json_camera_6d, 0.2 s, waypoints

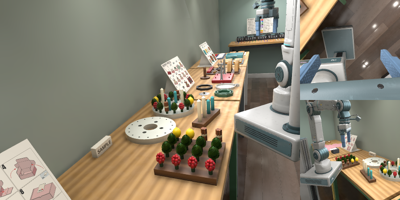R 635 -369 1225, 12 94 31, 92 -23 32, 110. Base. Camera 559, -12 -94 -31
{"arm": {"position": [0.635, -0.369, 1.225], "rotation": [-0.376, -0.243, 0.894, 0.918, -0.227, 0.324], "gripper": 0.110}, "base": [0.000, 0.000, 0.000]}

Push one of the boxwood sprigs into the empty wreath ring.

{"arm": {"position": [0.635, -0.369, 1.224], "rotation": [-0.376, -0.243, 0.894, 0.918, -0.227, 0.324], "gripper": 0.110}, "base": [0.046, 0.001, 0.040]}
